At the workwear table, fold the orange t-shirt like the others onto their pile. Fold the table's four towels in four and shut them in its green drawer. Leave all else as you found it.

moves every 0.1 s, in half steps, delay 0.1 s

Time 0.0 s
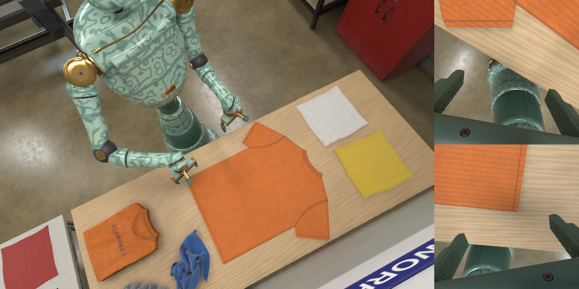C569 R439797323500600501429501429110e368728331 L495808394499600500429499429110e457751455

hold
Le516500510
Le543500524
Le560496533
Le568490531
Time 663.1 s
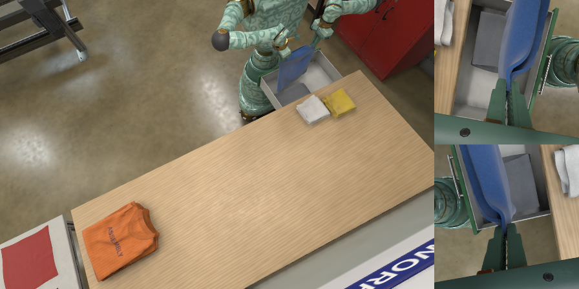C569 R568790481523597511544500410004e489718453 L611790502477597488456501590005e684758541

R482534537507500505500 L482532537511500504500
R483534535507500505500 L483532535510500502500
R487536524505500506500 L488536526
R493538512 L494538514504500498500
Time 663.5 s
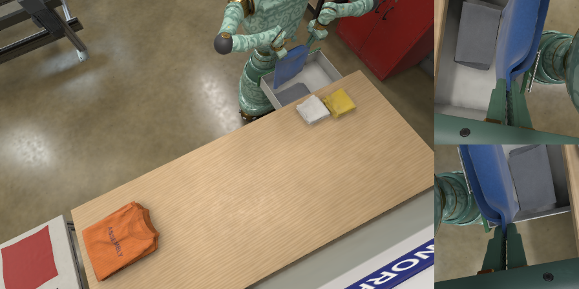C569 R565797489519597516544506410004e492722452 L607797509476597495456494590005e684763543

R497538508502500504500 L497538508504500498500
R497538508500500504500 L496540506504500498500e491534509
R495540507e519518493 L497540508504500498500e489534510
R496536506499500503500 L497536508504500498500e491526509
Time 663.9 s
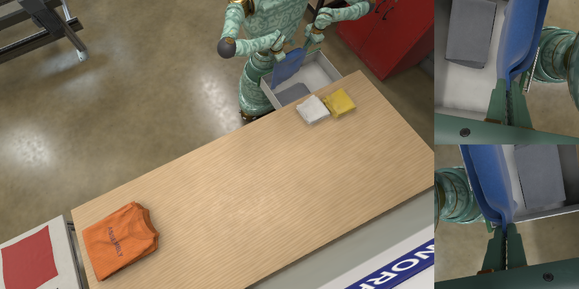C569 R564806491516597516543508410004e495727450 L606806511477597497457492590005e682769545

R497522504 L498522505
hold
hold
R499498503
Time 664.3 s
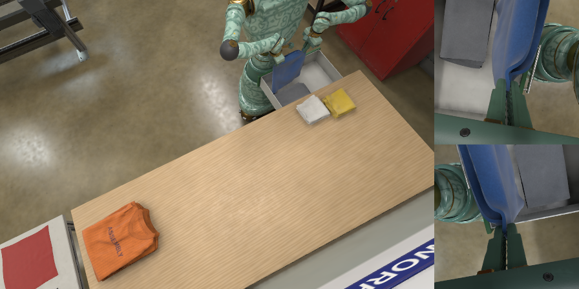C569 R563810491516597516543508410004e497728450 L606810512477597498457492590005e681771546

R499498503503500501500
hold
hold
R505504487498500501500 L506504488499500498500
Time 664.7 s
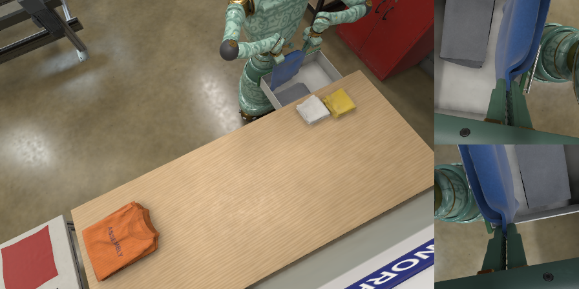C569 R563810491516597517544509410004e496728450 L606810512477597498457492590005e681771546

R512508474497500499500 L512508474
R516510468497500499500 L516510468497500499500
R516510468495500498500 L516510468495500498500
R515510471 L515508471
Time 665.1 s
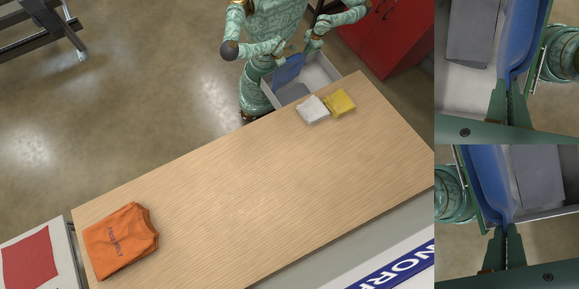C569 R566812486516598515544506410004e497730449 L608812506478598497457493590005e681772546

R515510471495500498500 L515510471496498497500
R514514469495502498500 L515514471496500495500
R514518469496502500500 L515518471496500495500
R514520469494500501500 L515520471497500495500
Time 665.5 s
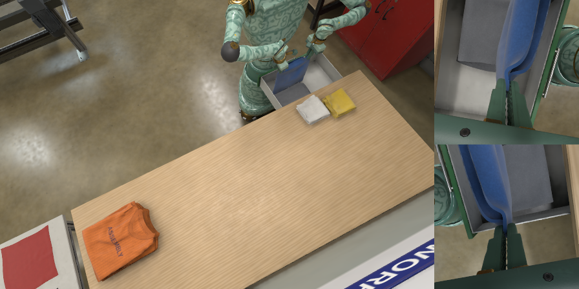C569 R569815479517598511543503410004e498732449 L612815500481598494457497590005e680773546

R515518471494500501500 L516520468497500495500e490516498
R513520472494500501500 L514520469496500495500
R513518472494500501500 L514520473496498495500
R507510481 L508512485
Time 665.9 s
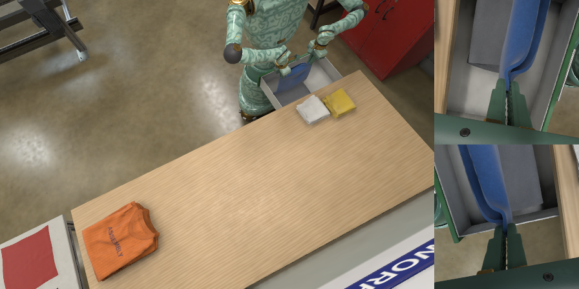C569 R572820473516598507544499410004e502734448 L615820493484598492457500590005e677776545

R502502495 L504502494499500498500
L500498500
hold
hold
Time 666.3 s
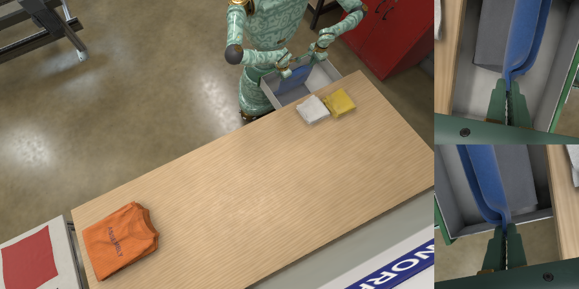C569 R573821471517598506544498410004e502734448 L616821492485598491457501590005e677776545

hold
hold
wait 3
R505512487497500499500 L506510488499500498500
R512524474496500500500 L512522474496500497500
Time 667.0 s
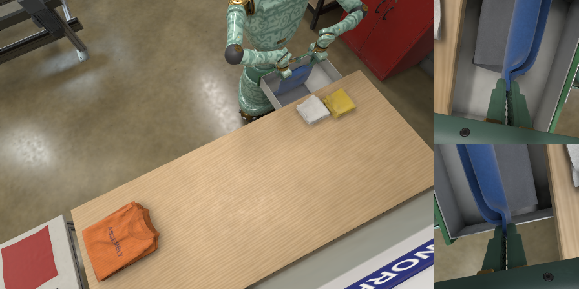C569 R573821471517598506544498410004e502735448 L616821491485598491457502590005e677777545

R516528468496500500500 L516528468496500497500
R516526468496500500500 L517528470496498497500
R514526469496500500500 L515528471496498497500
R514526469496500500500 L515526471496500495500
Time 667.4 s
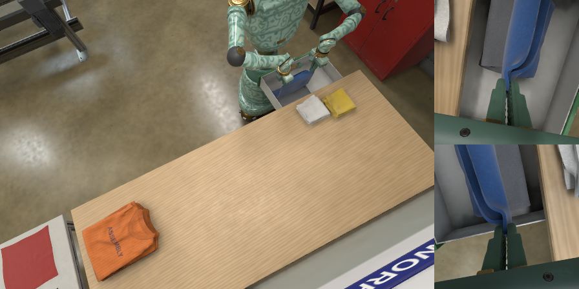C569 R577827464516599504544496410004e505739448 L619827485487599490456504590005e674780544

R512526474496502500500 L514526473
R511524477496502500500 L511526477
R510524480496500500500 L510524480496500497500
R510524480 L510524480
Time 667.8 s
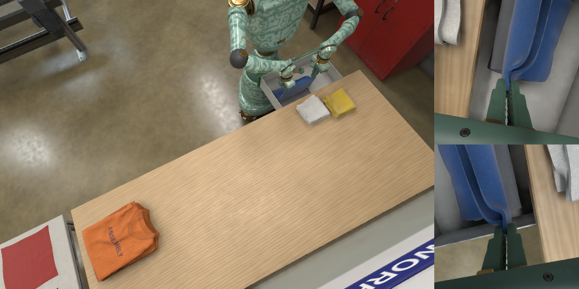C569 R579833458516599502543494410004e509743448 L622833479488599488457505590005e672782543

R507524479496500500500 L510524480498498496500
R509524478 L510524480
R510526480496500500500 L510526480496500497500
R508524480 L511524481496500497500
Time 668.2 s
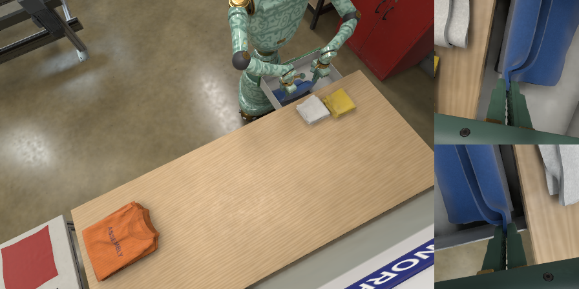C569 R582839454516599500544493410004e511747449 L624839474490599487456507590005e669784542

R506512488 L506512488
R500502496
hold
R498498501497500499500 L501500502
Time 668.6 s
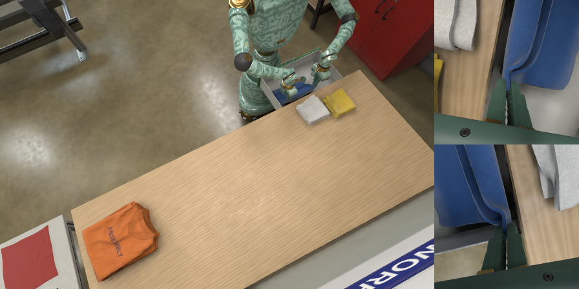C569 R583841452516599499544492410004e512748449 L625841472491599486457508590005e668785541

hold
R500500500
hold
hold
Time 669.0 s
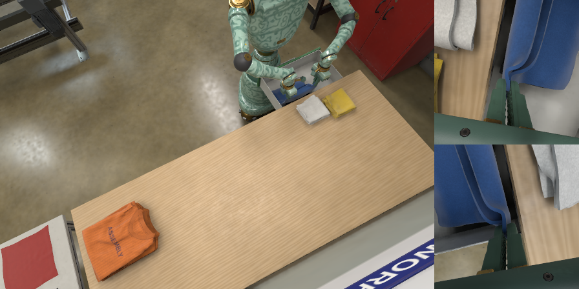C569 R583841452516599498544491410004e512749449 L625841472491599486457508590005e668785541

R500496500 L500496500
R503488496 L503488496
R504478494 L505480493
R505474491 L505474493
R505476491 L505474493
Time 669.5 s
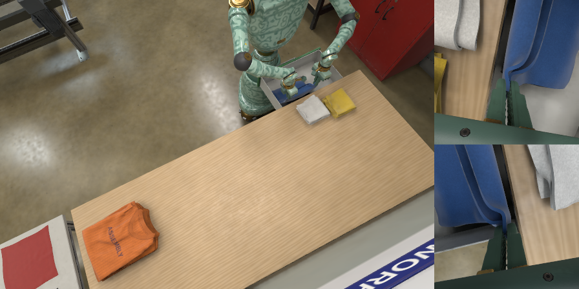C569 R583838451516599498544491410004e512746449 L626839471491599486457508590005e669783540

R506476490 L506474490
R507476492 L506476490
R505484496 L505484496
hold
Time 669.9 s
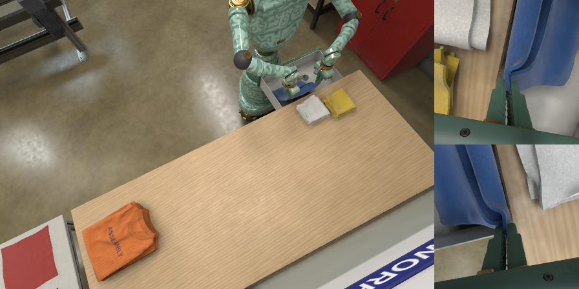C569 R585834449516599498544491410004e512744448 L627834469491599486457508590005e670781539

L500498500
hold
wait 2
R504496489 L506498488
R509496478 L511496477
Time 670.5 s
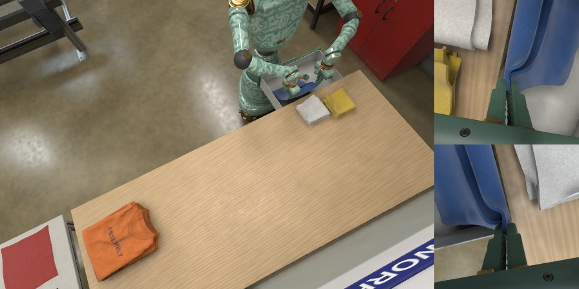C569 R585833449516599498544491410004e512744448 L627833469491599486457508590005e670780538

R513496472 L514496473
R513496472 L514496473
R513494472 L512496474
R512496474 L513496476
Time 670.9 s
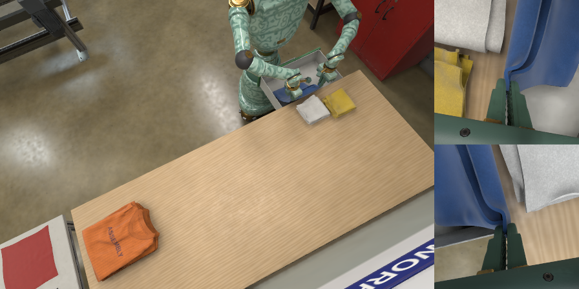C569 R588833442516599498544491410004e515745448 L630833463491599487457508590005e668779535

R506498486 L508496485
hold
hold
hold
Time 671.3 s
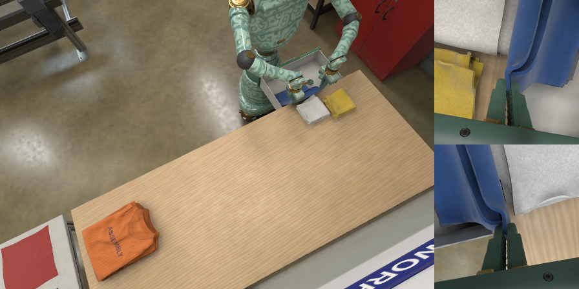C569 R589832440516599498544491410004e516745449 L631832460491599486457508590005e667779534

hold
hold
R492504515e497494499 L494506516
R486512531 L486512531
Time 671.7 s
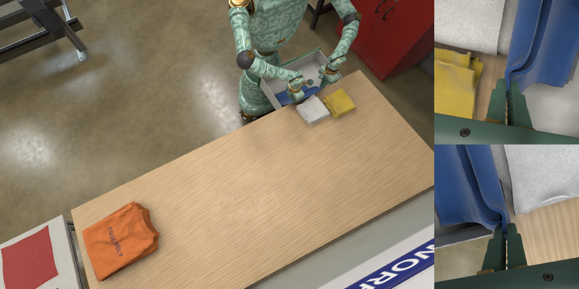C569 R588833441516599498544491410004e515744449 L631833462491599486457508590005e668779534

R482514537 L483514539e506520526
R483514535 L484514536499500498500
R488520526497500499500 L488520526496500497500
R494528514493500499500 L494526514496500495500
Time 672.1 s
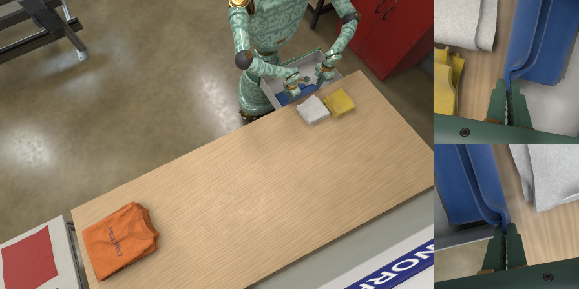C569 R585837448517599497544490411004e513746448 L628837469492599485457510590005e669783540

R496530511493502499500 L496530511495500494500
R496530511491502500500 L495530513493500495500
R493528517488500497500 L493528519489500492500
R490524525484500494500 L492526524487498491500
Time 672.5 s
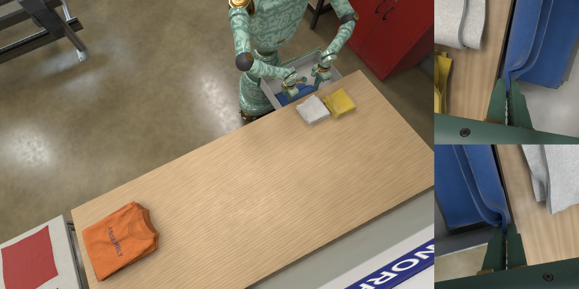C569 R584843451518598491543484411004e514750449 L627843471496598480457516589005e668787543

R487524528481500493500 L487524528484498490500
R487524528481500493500 L487522528484500490500
R488522526484500494500 L489520528484500490500
R488520526484500494500 L488520526487500491500
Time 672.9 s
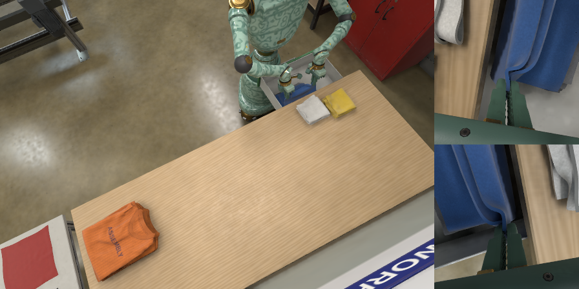C569 R582849457522595479542471414004e512755450 L624848477503595469458529586005e668791550

R488520526484502494500 L488520526488500493500
R488520526487502495500 L489518528488500493500
R489518528487500495500e500528509 L489518528488500493500
R488518526487500495500 L489520528488500493500
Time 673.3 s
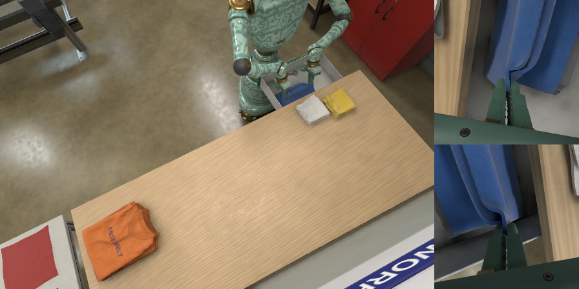C569 R579853462525592469540461417004e511762452 L622853483508592461460539583005e667795557

R491520522488500497500 L490520525490498494500
R491524522490500498500 L491522522490498494500
R490524520492502497500 L492524520493500495500
R490524520492502497500 L493524521493500495500
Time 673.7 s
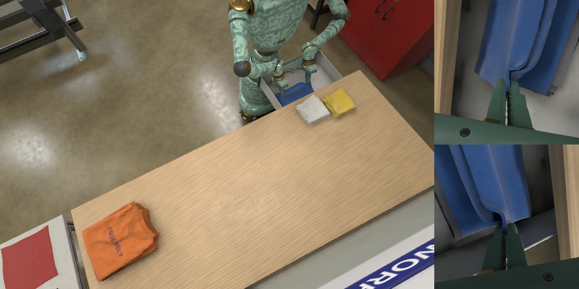C569 R577858467527589463539455420004e511769455 L620858488513589456461546580005e665798561

R492522520490500498500 L491522522493498495500
R490524520490500498500 L492524520493498495500
R489530519492500497500 L492528520494500496500
R491534518 L491532518495500498500
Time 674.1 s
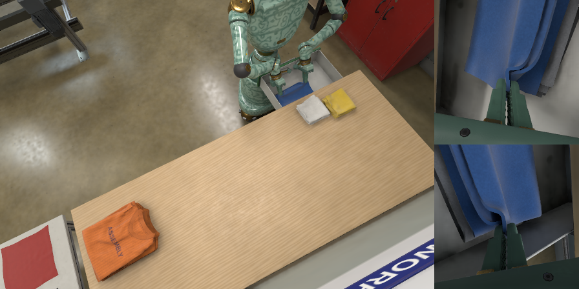C569 R575864471528586457538449422004e511776458 L618864492516586452462551578005e663800565

R493534517496500497500 L493536517495500498500
R492532515495500498500e485538525 L493534517496500497500
R494520510e485528519 L496520511
hold
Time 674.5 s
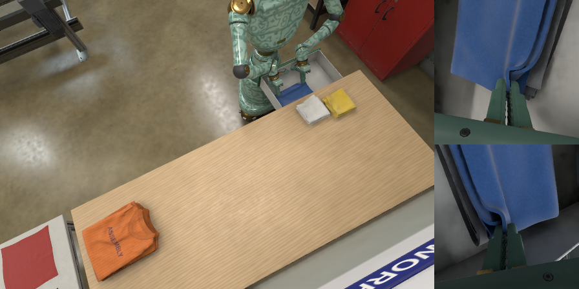C569 R574870475529585455537447424004e510783463 L616870495517585450463553577005e661802567

hold
hold
L501498502497500499500
L499498503497500499509
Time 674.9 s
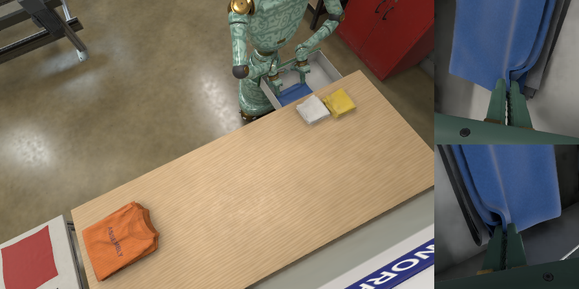C569 R574870475529585455537447424004e510783463 L616870495517585449463553576005e661802568

hold
R498500501500500500510 L500498500500500500510
R498498501500500500505 L500498500500500500503
R498498501499500498504 L498498501500500500494
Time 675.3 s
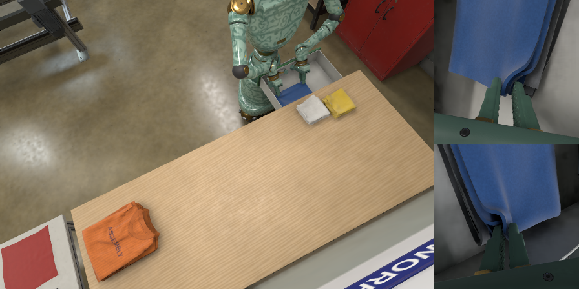C569 R573870475529585456537447424009e509783463 L616870495517584449463553576011e661802568

R501498502
hold
L501498502
R498498501500500500504 L501498502500500500506
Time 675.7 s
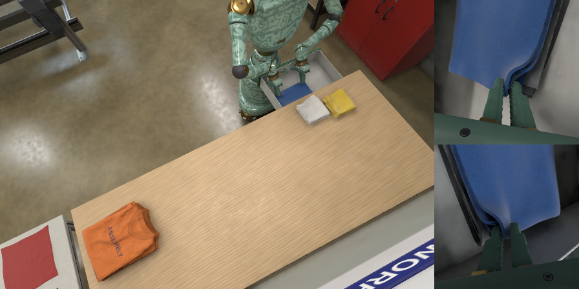C569 R573870475530584455537447424012e509783463 L616870496517584449463553576010e661802568

hold
R497498504 L497498504
R494498512 L494498512
R493498517 L493498517
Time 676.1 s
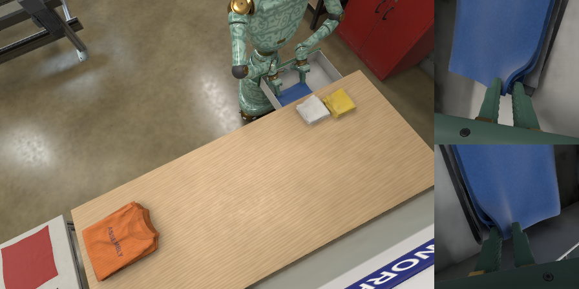C569 R573870476530584455537447424016e508783463 L616870497517584449463553576016e661803569

R491496518 L491496518
R493494517 L491494518
R493492517503500501500 L491492518503500501500
R492490520504500503500 L492490520505500502500
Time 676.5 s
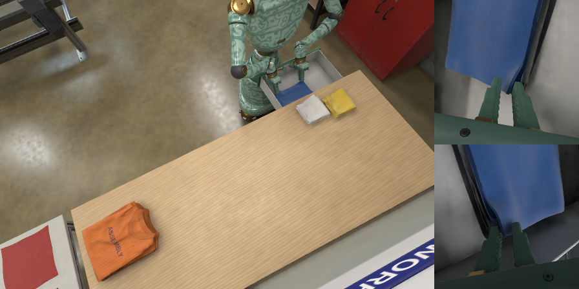C569 R571869480530585456537447423016e507784464 L614868501516585450463553577016e660803571

R490490520504500503500 L492490520505500502500
R491476518506500504500 L492476515505500502500e505496502
R494452512508500503500e494476483 L494452510506500504500e511492499
R496436506508500503500e491466478 L496434506508500503500e511492499
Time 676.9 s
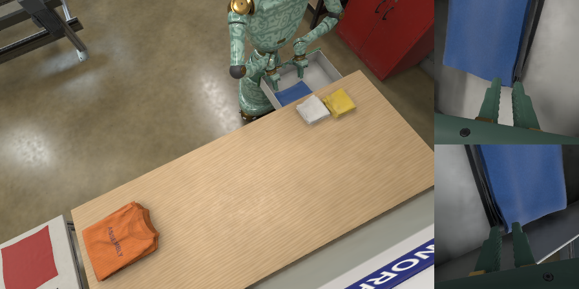C569 R569863483528587460538452421016e505782462 L612862504514587453462548579016e662802572

R498432505509500505500e492466479 L498430505509500505500
R498446505e495476485 L498446505506500504500
R499474503 L499474503
hold
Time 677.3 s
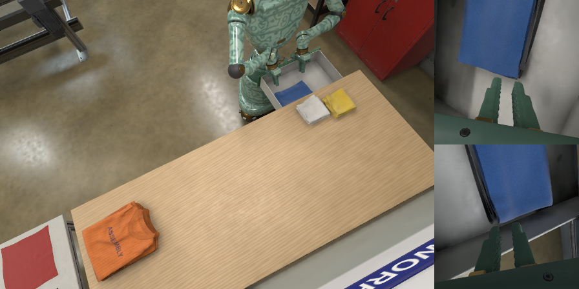C569 R569852484526589463539456419016e504777459 L612852505512590457461544581016e663801572

hold
hold
R494490496 L513480494502486504504
R489480492 L526462490501474506509
R488476488 L531454487500470509500
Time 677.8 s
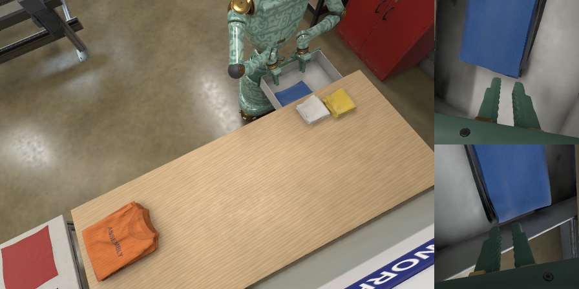C569 R568850483526589463539456419016e502776458 L614849504513590459455543578025e663802572

R488476488 L531454487500470509505
R488476488 L531454485501470506500
R486478489 L530456483501470506503
R482484486501502502500 L533468477499470512500
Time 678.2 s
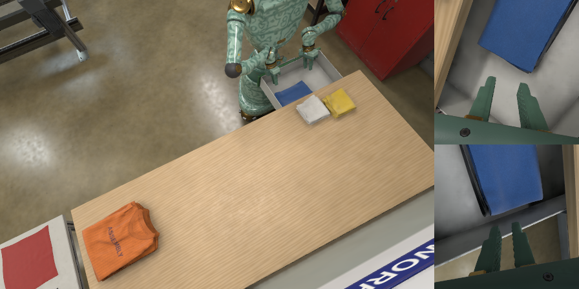C569 R565845481526589463539456419016e498772457 L621839501517591462436539566033e662802572

R479490484 L538480468498470514504
R478494482500500500500 L541486465499472516500
R476494483 L538486464497474517503
R473492482 L539486466496472515500
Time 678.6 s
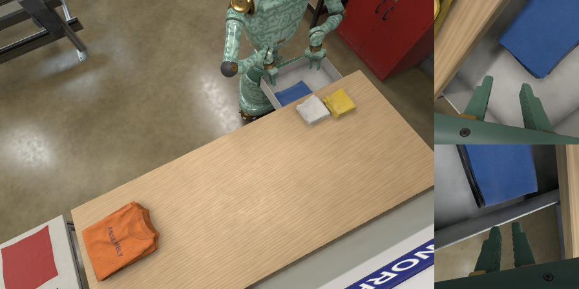C569 R561843477525590464539456419016e492768456 L629834494514593465419531550040e663801570

R475492481e472476498 L539488466498472514504
R476494483 L539486466497474517500
R476494483 L538486464497474517504
R476492483 L539486466496472515500
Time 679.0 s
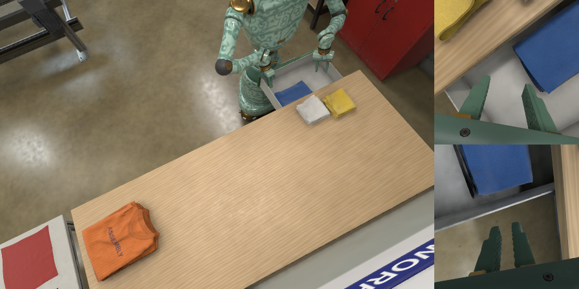C569 R556842473526590464539456419016e485763457 L637832487510593466407521531048e665799567

R476492483 L539486466496472515503
R476494483 L539484466498474514500
R476494483 L538486464499474516504
R476492483 L540486463497472517500
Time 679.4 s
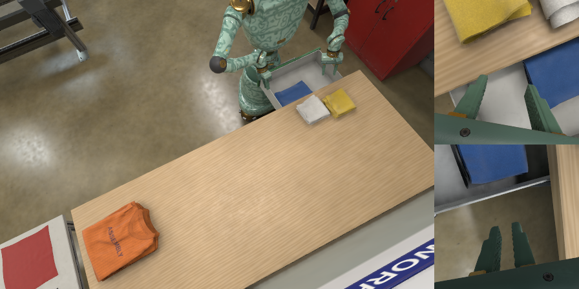C569 R550840469526590464539456419016e478759458 L646829479506594466401510511055e666797562

R476492483 L540488463497472517500
R476494483 L540494454497474517500
R476496483 L545506445500474518500
R476498483 L546510440501474520500
